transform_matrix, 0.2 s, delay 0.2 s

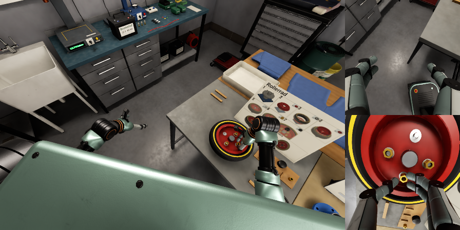R 430 -299 99, 0 0 -100, 95 -32 0, 16, tips 0 -17 145, 12 16 146, -12 16 147. L 402 300 151, 60 -11 -79, -18 -98 0, 107, tips 0 63 145, 12 -61 147, -12 -62 147. Base. Camera 118 16 797, 50 12 -86, 23 -97 0
right matrix: 0.324 0.946 0.000 0.430 0.946 -0.324 -0.002 -0.299 -0.002 0.001 -1.000 0.099; gripper: 0.016; thumb: 0.000 -0.017 0.145; index: 0.012 0.016 0.146; middle: -0.012 0.016 0.147
left matrix: 0.777 -0.176 0.605 0.402 -0.137 -0.984 -0.110 0.300 0.615 0.002 -0.789 0.151; gripper: 0.107; thumb: 0.000 0.063 0.145; index: 0.012 -0.061 0.147; middle: -0.012 -0.062 0.147
base: 0.000 0.000 0.000

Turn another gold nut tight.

right matrix: -0.521 0.853 0.000 0.430 0.853 0.521 -0.002 -0.301 -0.002 -0.001 -1.000 0.098
left matrix: 0.777 -0.176 0.605 0.403 -0.137 -0.984 -0.110 0.300 0.614 0.002 -0.789 0.151; middle: -0.012 -0.062 0.146
